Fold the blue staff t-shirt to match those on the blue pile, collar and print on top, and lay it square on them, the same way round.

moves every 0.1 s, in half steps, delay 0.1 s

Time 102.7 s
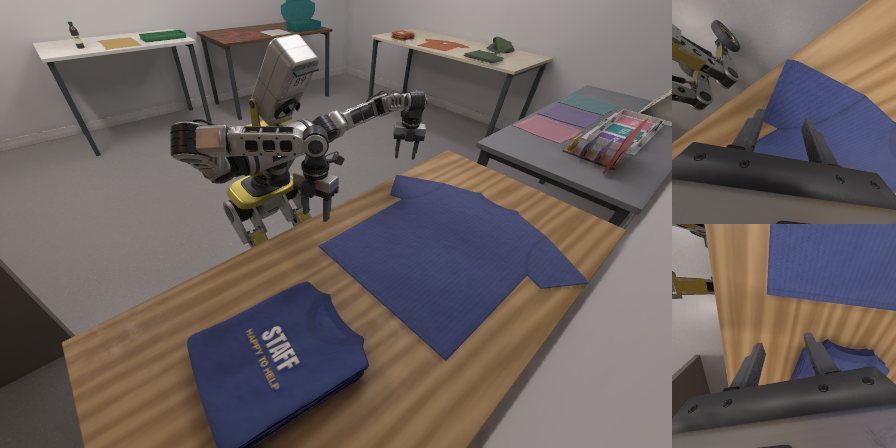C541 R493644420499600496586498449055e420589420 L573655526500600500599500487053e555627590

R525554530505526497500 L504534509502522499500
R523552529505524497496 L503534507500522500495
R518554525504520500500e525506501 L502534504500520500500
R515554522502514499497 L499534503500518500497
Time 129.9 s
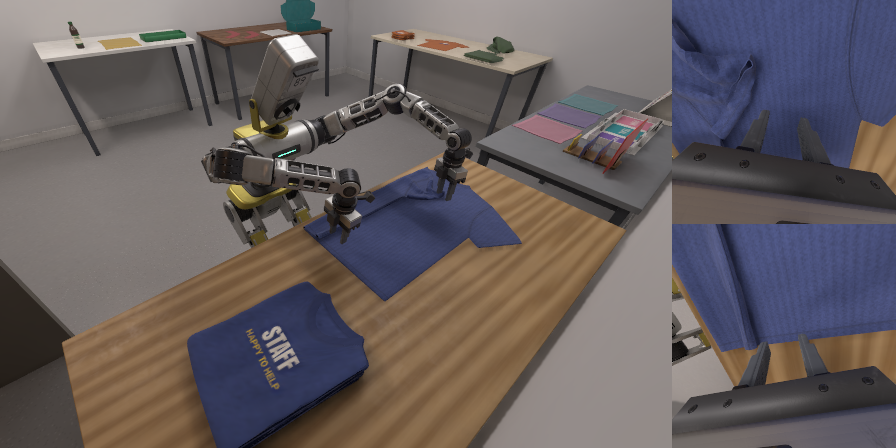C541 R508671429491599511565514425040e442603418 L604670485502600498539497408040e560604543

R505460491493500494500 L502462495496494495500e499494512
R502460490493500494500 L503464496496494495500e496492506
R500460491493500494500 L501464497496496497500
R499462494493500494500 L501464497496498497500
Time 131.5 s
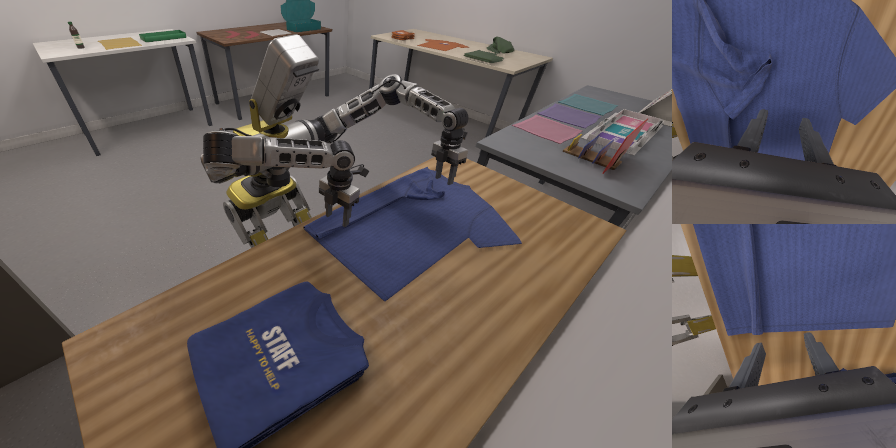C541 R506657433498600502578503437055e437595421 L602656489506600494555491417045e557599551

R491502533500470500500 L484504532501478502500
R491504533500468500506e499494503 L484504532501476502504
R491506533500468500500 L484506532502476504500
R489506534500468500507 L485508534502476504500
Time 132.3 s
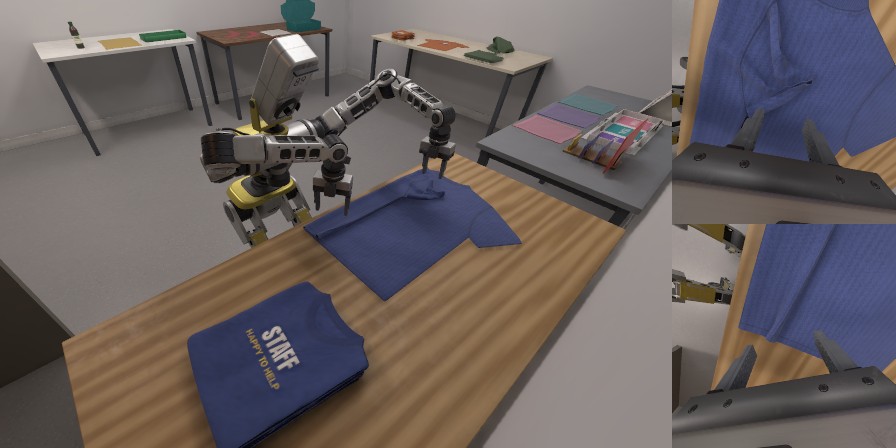C541 R502659447499600501598501480081e436594420 L595659503505600497581494441054e554598565

R493514528500464500500 L487514528502474504500
R492514526500466500507e504504500 L489514527502474504505
R492516526500466500500e505502502 L490514525502474504500
R494518525500466500507 L491516524502474504500
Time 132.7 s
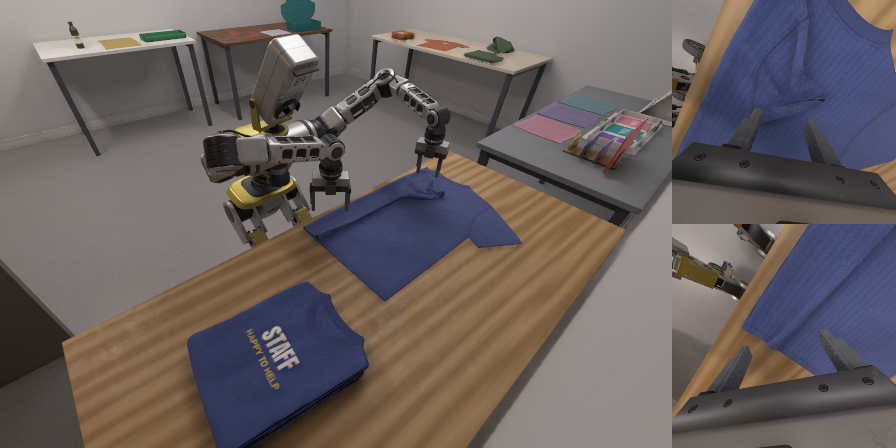C541 R501662452499600501600501506095e438596420 L592662509503600498591496458059e553599571

R495518522499466498500 L491518522501474502500
R494518520501466497506 L491518522501474502504
R496518520502468499500 L491520519501476502500
R497520517500468500500 L495522518502478504500
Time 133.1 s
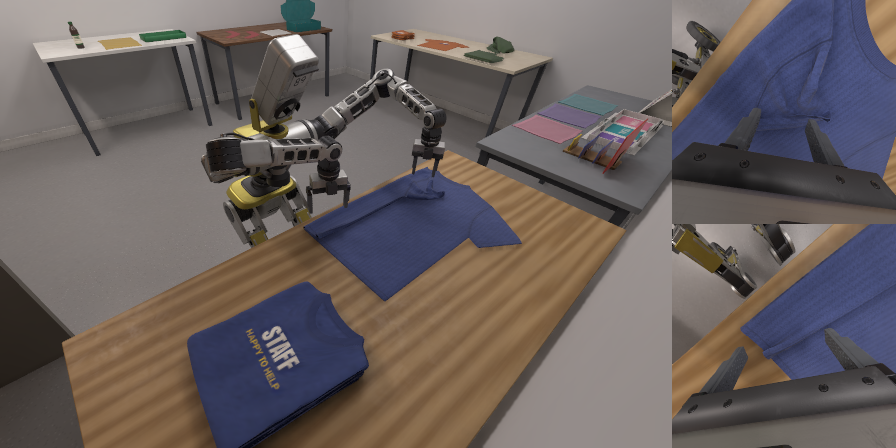C541 R499666457500600501595500531108e439598420 L590666514502600499597498476063e553601575

R496524515500470500500 L495524518502478504500
R496530515500472500500 L494526516501480502500
R495540513500472500500 L495538513500482500500e500506509
R496550511500474500500 L498552510500484500500
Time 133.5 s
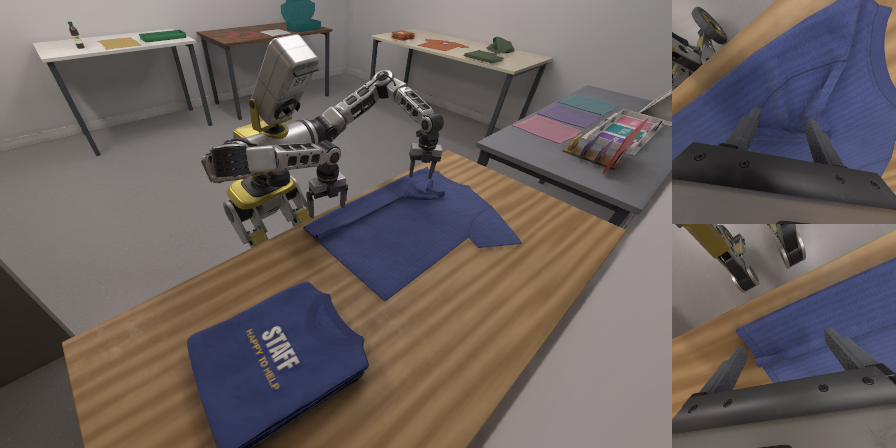C541 R499672461500600500586500551108e442601419 L589671517500600500600500491063e552602578

R497556508500476500500e519522498 L498558510500486500500
R499552507500480500500 L497554508500488500500
R498530505500488500500 L500532504500492500500
hold
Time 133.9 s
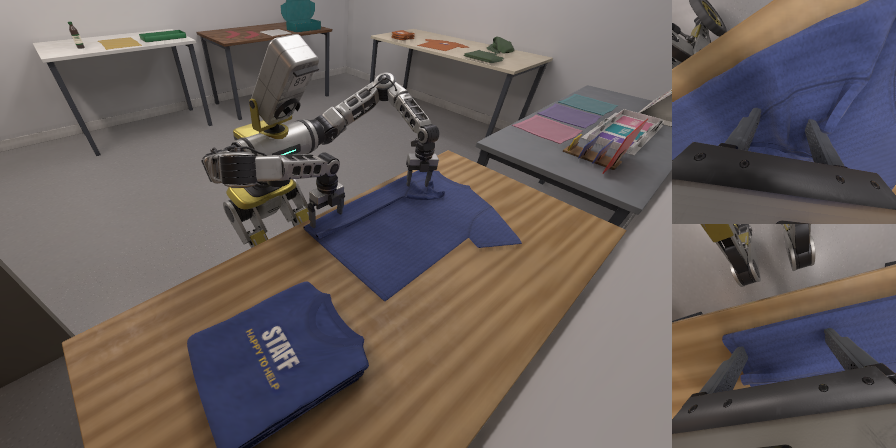C541 R498683462500600500576500565108e445606418 L589683519500600500600500501063e554605578

R500500500 L500500500
hold
hold
R509500491 L500500487
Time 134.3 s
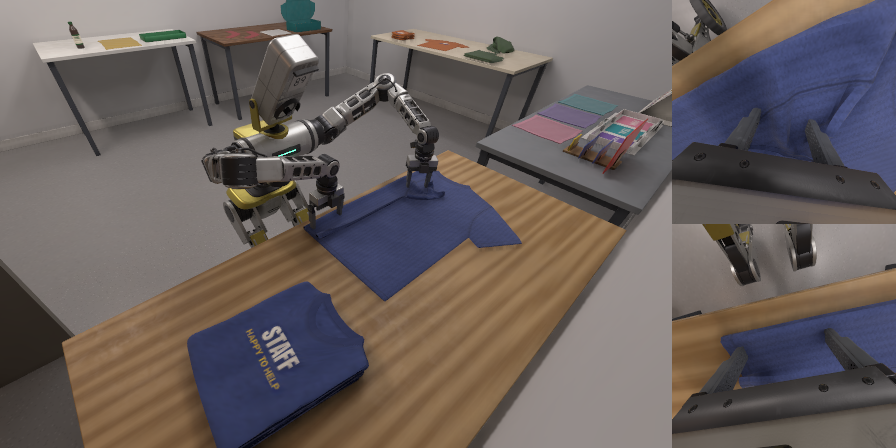C541 R498683462500600500576500565108e446606418 L589683519500600500600500502063e554605578

R518502483 L501500475
R522502476 L502500466
R522502476 L502500466
R524502476 L503500463
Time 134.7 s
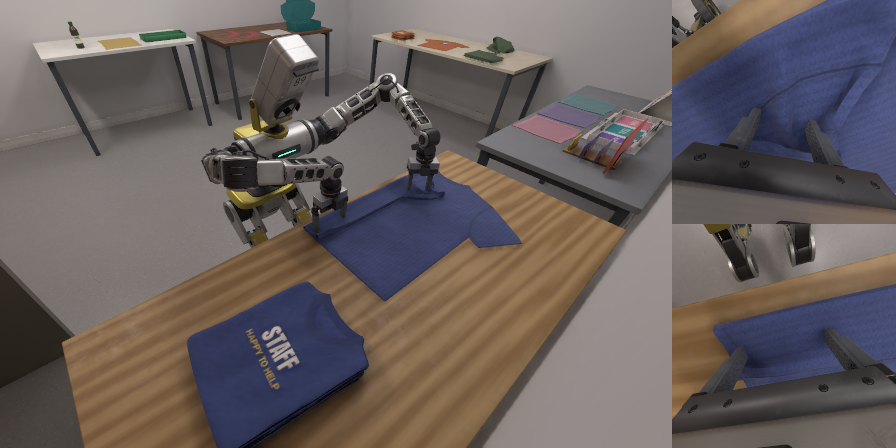C541 R502683459500600500576500565108e446608417 L589683514500600500600500502063e555604574

R526502475 L503500463
R525500473499498498500 L503500463
R525500473 L503500463
R524500471 L503500463
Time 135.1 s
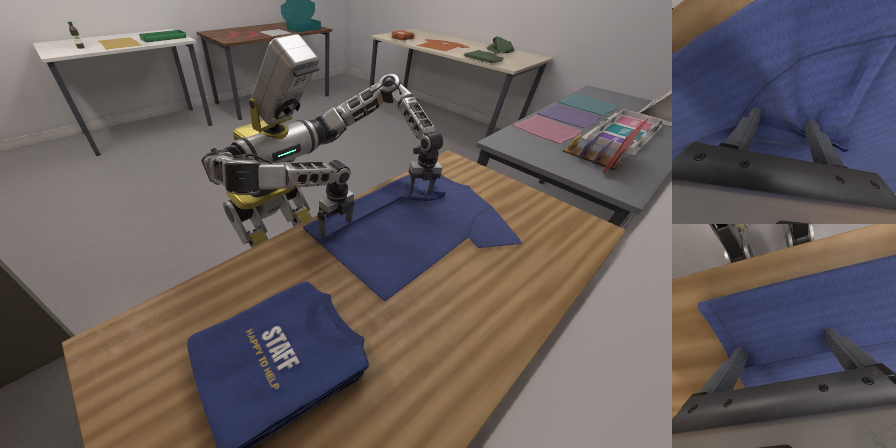C541 R507683453500600500575500566108e447610417 L589683506500600500600500502063e557603566

R523502474 L503500463
R523500474 L505500464
R523500474e506502504 L506500466500502500500
R520500473 L506500466
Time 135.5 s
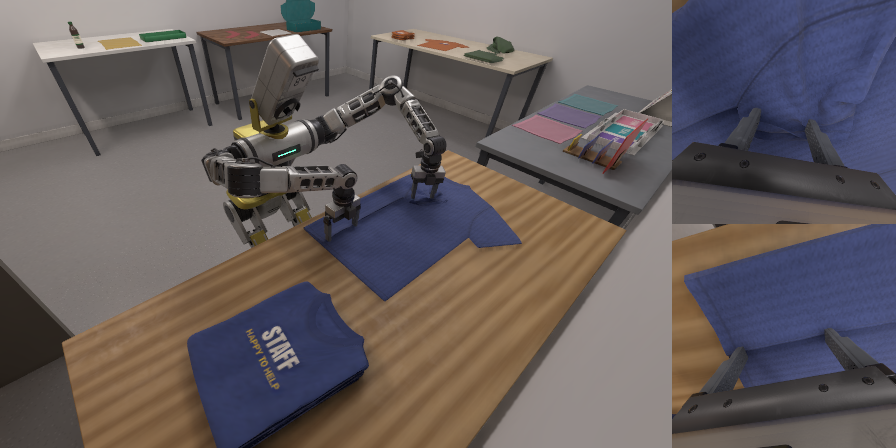C541 R512684448500600500575500566108e449612417 L590683498500600500600500502063e558602558

R519500474 L507498468
R518500476 L509498472
R517500479500502500500 L510500475
R515494480500504500500 L511498477
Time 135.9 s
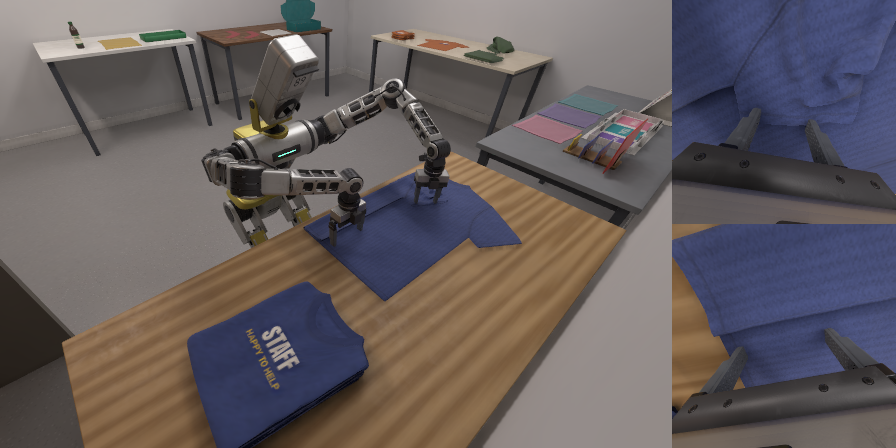C541 R516684442500600500575500566108e450613417 L592683492500600500600500501063e559603551

R512490479500506500495 L509492478500502500497
R512484479499508498500 L509484478
R510478480499508498500 L510478480499502498500
R510472480500506500497 L509474481
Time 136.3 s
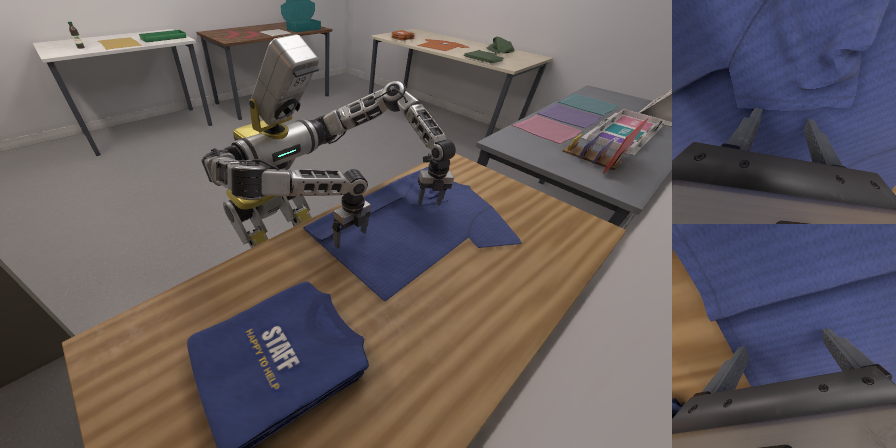C541 R519681438501600500579499562103e450613417 L594681487500600500600500500060e559603546

R509470482500506500495 L508470483500502500500e503504492
R508468483500506500500 L508468485
R506466484500506500497 L510466489500502500496
R504466485500506500500 L509466487
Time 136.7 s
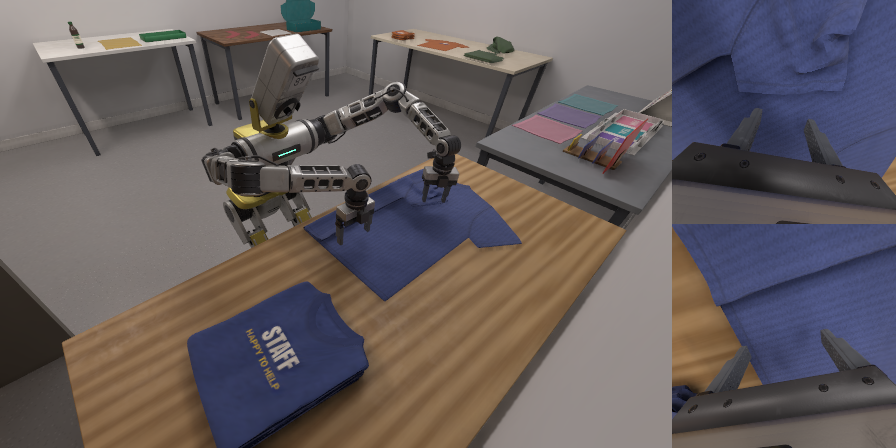C541 R521675434500600500581499558095e450611418 L596675484500600500600500499060e559603544

R503468488500506500500 L507466488e502506495
R504470489500506500500 L509470491500502500500
R503474492 L509474496
R501484493500502500500 L505484496
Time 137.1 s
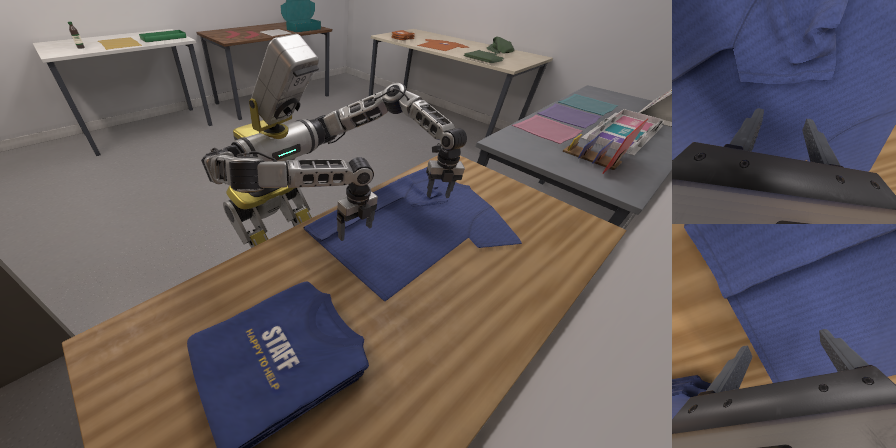C541 R521668431501600500584499555095e450609419 L598668482500600500600500498056e559604542

R499494498 L501494497
R500498500
hold
hold
B507500494
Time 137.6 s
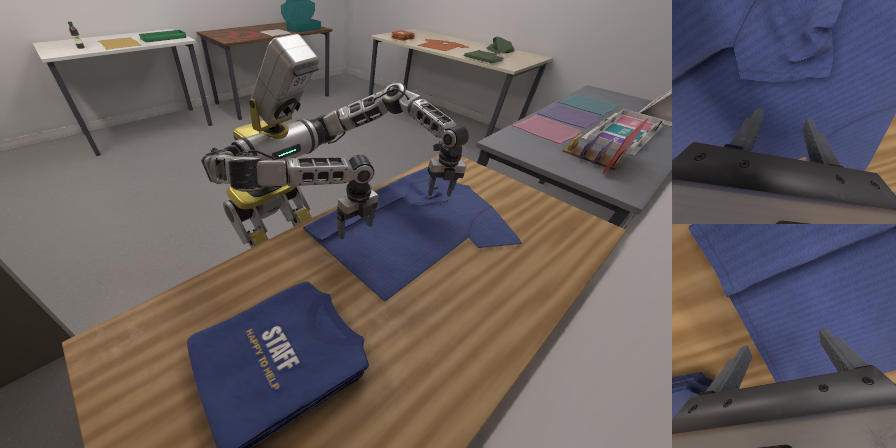C541 R521666431501600500584499554095e450609419 L598666481500600500600500498056e559603541

B517500486
B521500483
B514500489
hold
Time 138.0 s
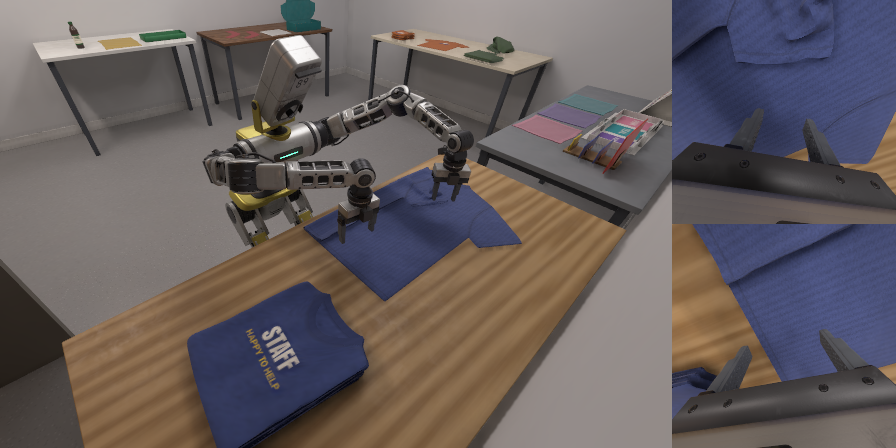C541 R522666424501600500586499552095e450608415 L601667472500600500600500494056e563603534

B500500500
B501500499
B503500498
B504500497
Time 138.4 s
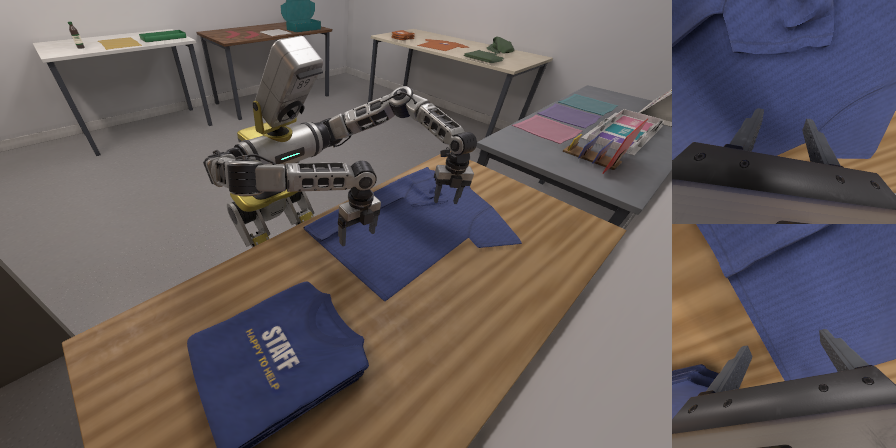C541 R522666423501600500586499551095e450609414 L601666470500600500600500494056e564603532

B505500496
B506500495
B507500495
B507500494
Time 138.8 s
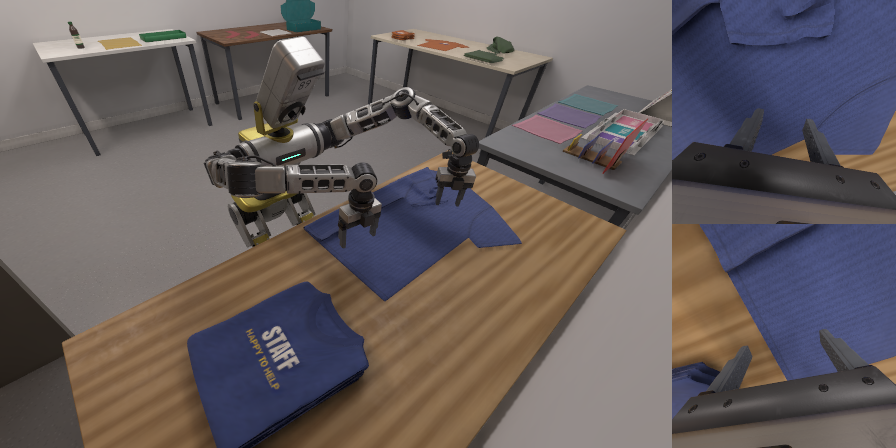C541 R522666420501600500587499550095e450609412 L602666467500600500600500493056e566603529

B508500494
B509500493
B509500493
B509500492
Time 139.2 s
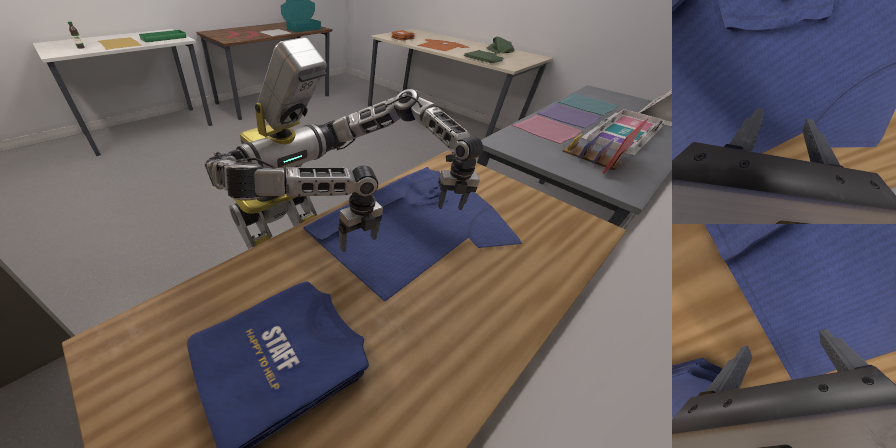C541 R523666416501600500587499549095e451609409 L603666461500600500600500491056e568603524

B510499492
B511499491
B511500491
B511500491
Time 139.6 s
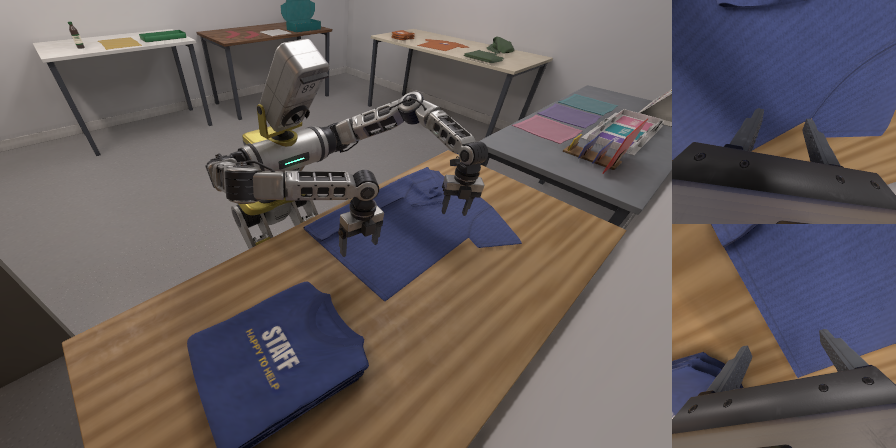C541 R523666411501600500589499546095e451609406 L604666454500600500599500488056e571603518

B511500491
B511500491
B511500491
B511500492
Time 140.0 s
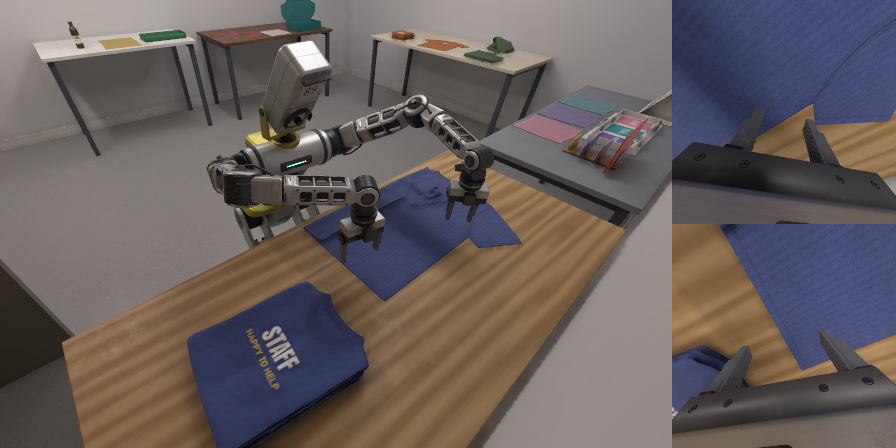C541 R523666406501600500590499544095e451609402 L605666446500600500599500486056e574603511

B510500492
B510500492
R500500500 B510500492
B510500492
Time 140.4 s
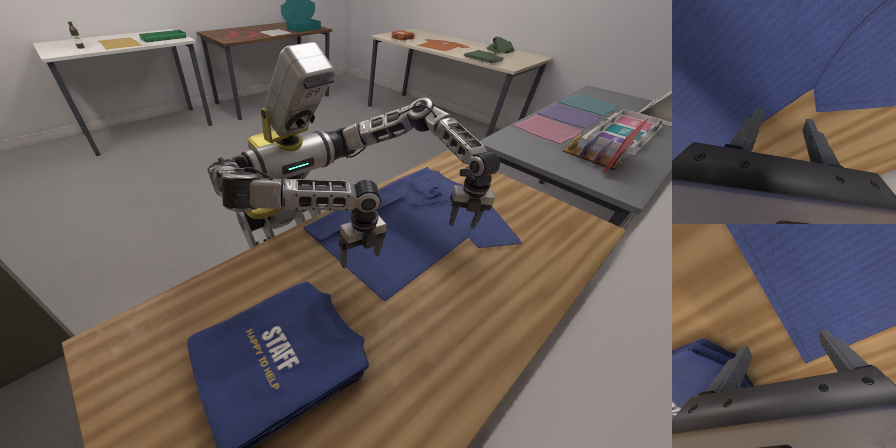C541 R523666400501600500591499542095e451609399 L606666439500600500599500483056e576603504

B509500493
B508500494
B507500494
B506500494
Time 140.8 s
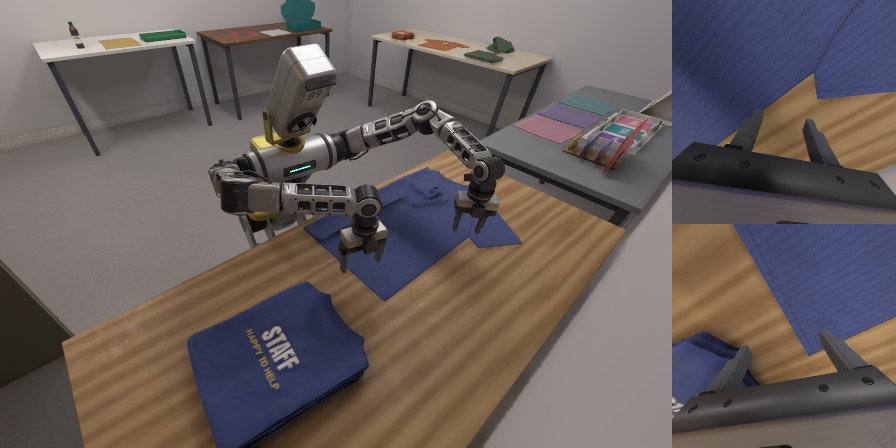C541 R523666396501600500592499540095e451609396 L607666433500600500598500481056e579603499

B506500495
B505500496
B504500497
B503500497
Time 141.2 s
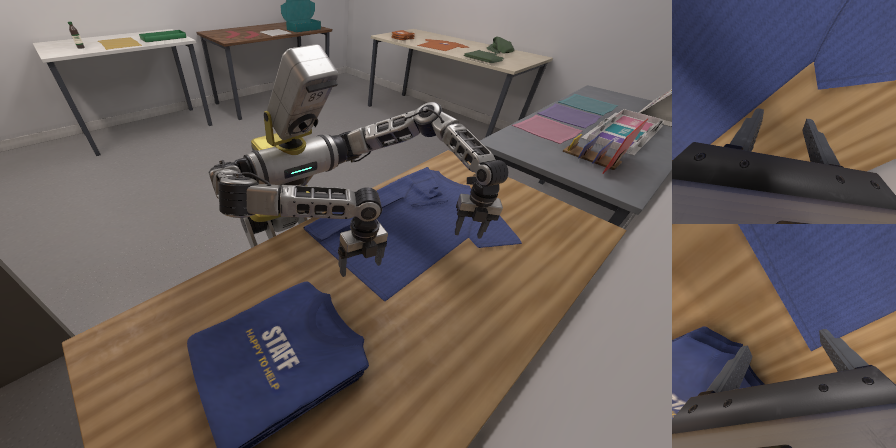C541 R523666393501600500592499538095e450609394 L608666428500600500598500480056e580603495

B503500498
hold
hold
hold
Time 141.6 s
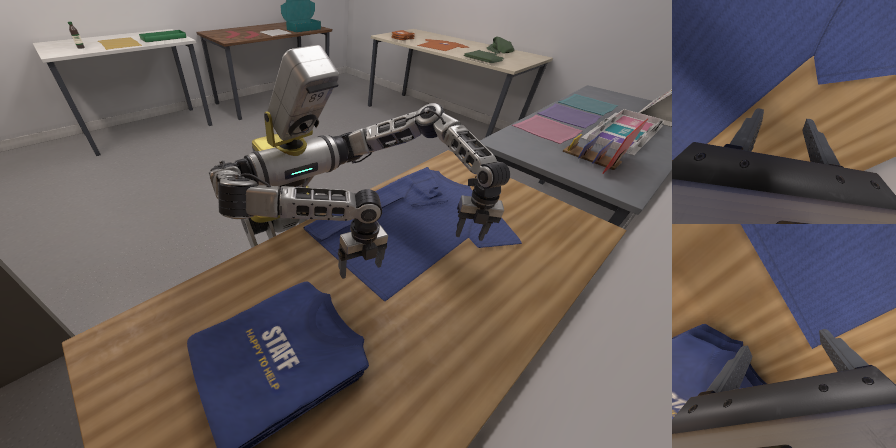C541 R523666391501600500593499538095e450609393 L608666426500600500598500479056e581603493

hold
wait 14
R506500499500508500495 L511500506500506500497
R513500499500514500491 L523500511500514500500
R516500501500518500500 L529502515500518500500
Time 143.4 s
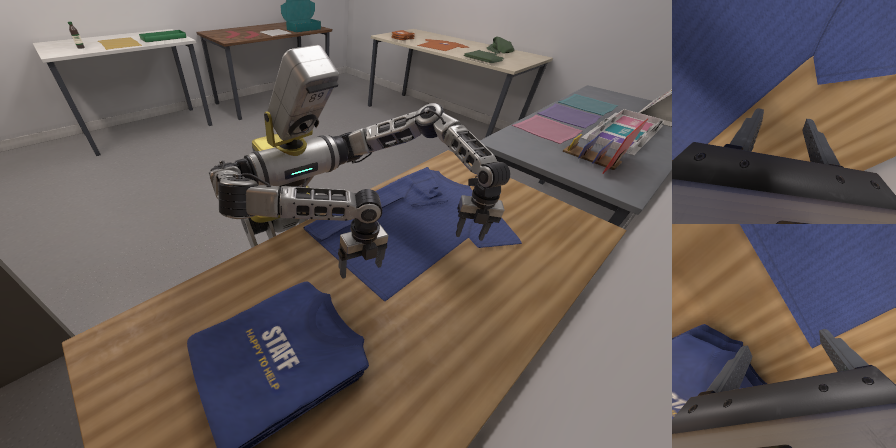C541 R523666391501600500593499536091e451609393 L609666427500600500597500478054e581603493

R516502501500520500496 L530502517500520500500
R517502499500522500500 L532500516500520500500
R517502499500522500496 L534500517500522500497
R517502499500524500500 L534502517500522500500
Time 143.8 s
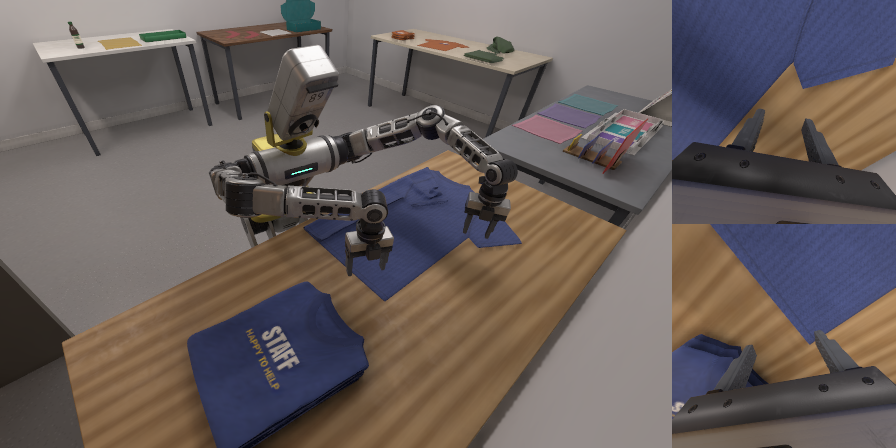C541 R527666391501600500598499522082e454609395 L615666430500600500593500464053e582606494

R517502499500524500495 L533502518500524500500
R518502500500524500500 L533504518500524500500
R517502499500526500495 L534502517500524500496
R517504499500528500500 L534504515500526500500
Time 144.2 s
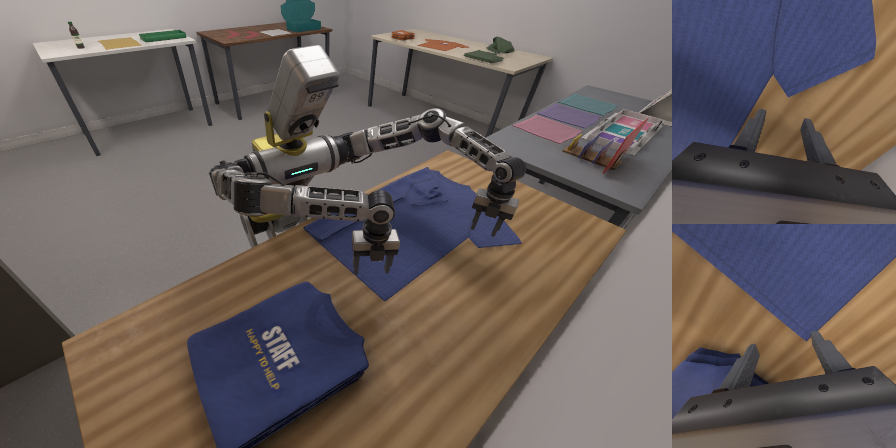C541 R531667391501600500600499505073e458610397 L622667434500600500586500449050e584608495

R517506499500528500495 L532504516499526498500
R517506499500528500500 L530506517501526497500
R515504499500528500495 L530506517502526499496
R514506498500528500500 L528506513500528500500
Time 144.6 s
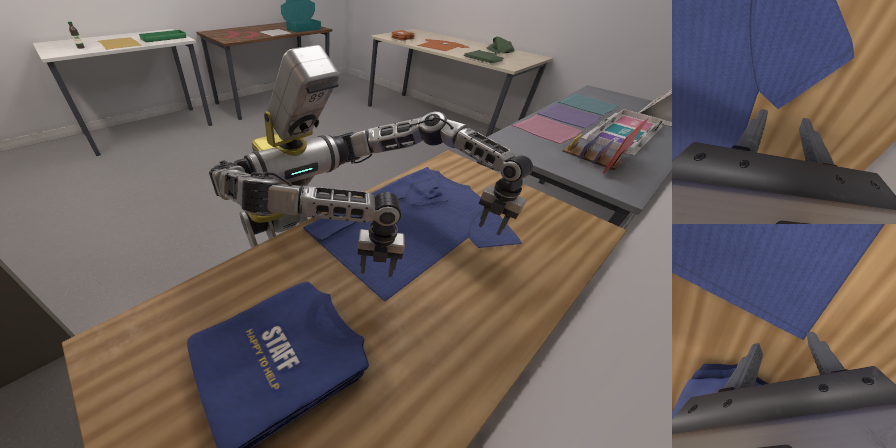C541 R534668391500600500599500484063e462611399 L629668438500600500574500433046e585611495

R513508499500528500495 L528506513500528500500
R513508499500526500500 L527508514500526500500
R513508499500526500495 L524510513500526500497
R510510498500528500500 L524510513500526500500
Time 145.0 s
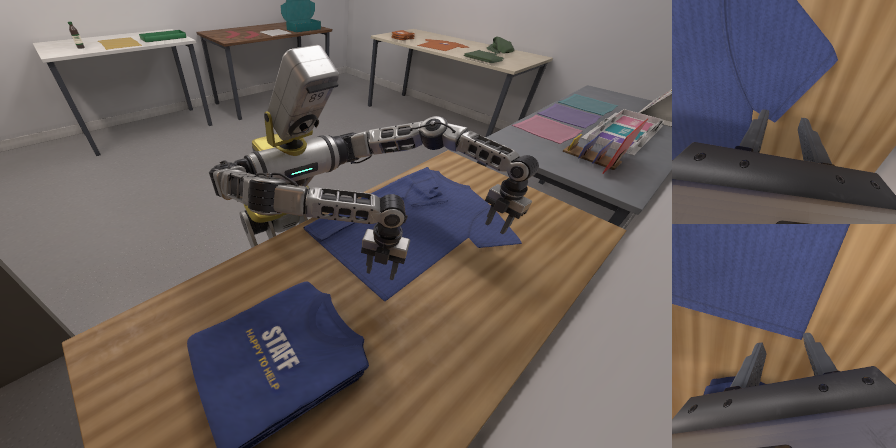C541 R537669390500600500593500464053e465612400 L635669441500600500560500420042e586614493

R511510499500526500495 L521510512500526500500
R510510498500526500500 L519510509499524498500
R508510498500526500496 L518510509499522498497
R506512499500524500500 L518510509500522500500
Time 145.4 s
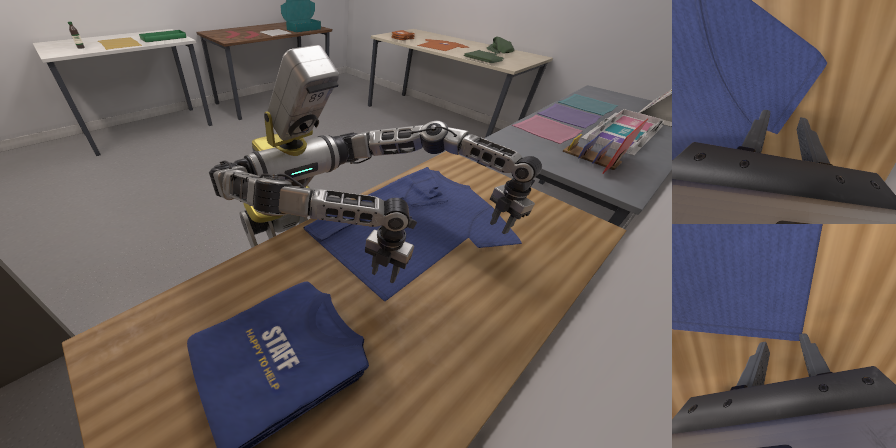C541 R539671390500600500584500446043e468614402 L639671443500600500543500410039e586617492

R506512499500522500497 L516512510500522500500e499504487
R505516497500522500500 L512518507500522500500e495498485
R505522497500520500497e507504506 L512522507500520500497e492496484
R504536498500518500500 L511534506500518500500e490498478
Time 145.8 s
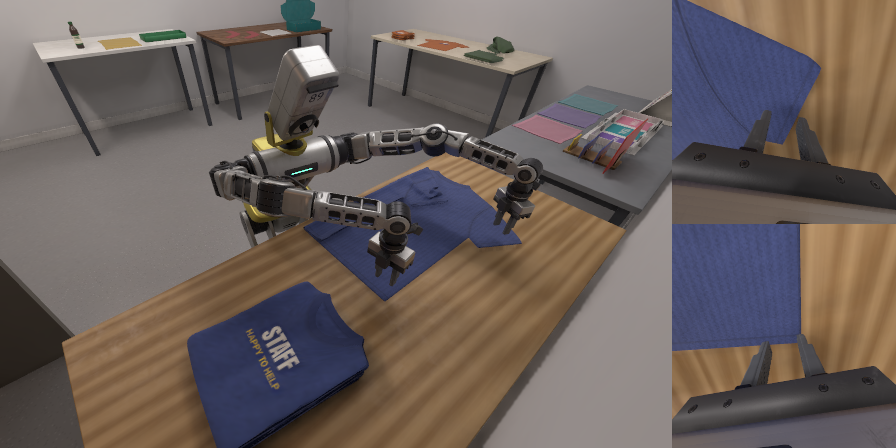C541 R541674390500600500574500433036e470615402 L643674445500600500528500404036e586618490

R502542499500516500500 L509542505500516500500e490500474
R500532500500510500500 L506528504e491500485
L503508501499502498500
hold
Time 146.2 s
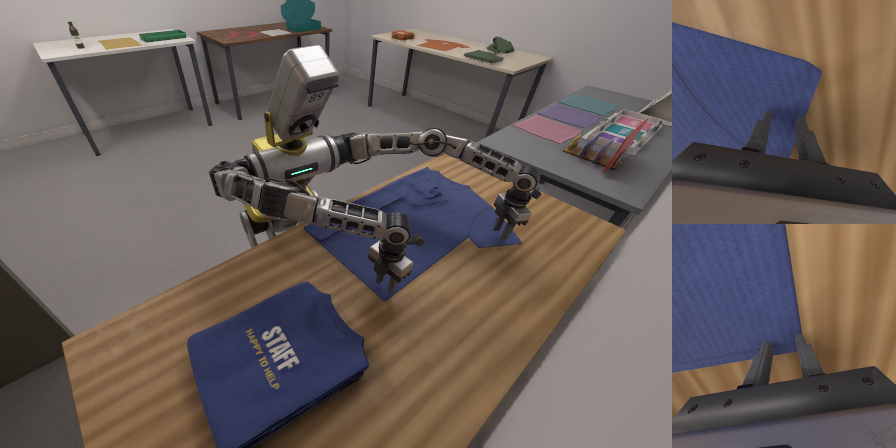C541 R541681389500600500566500425033e471617402 L644681446500600500517500402033e584618485

hold
L501504502
R500508500 L498512501
R500514500 L498520501
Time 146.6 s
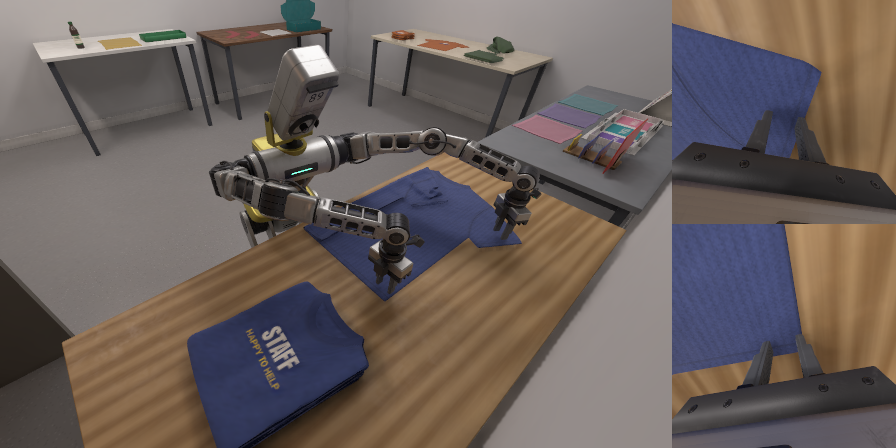C541 R541682390500600500566500425033e471617402 L644681446500600499517499402033e584618486

R500516500 L498522501
R502508499 L498518501
R500504500
L500502500
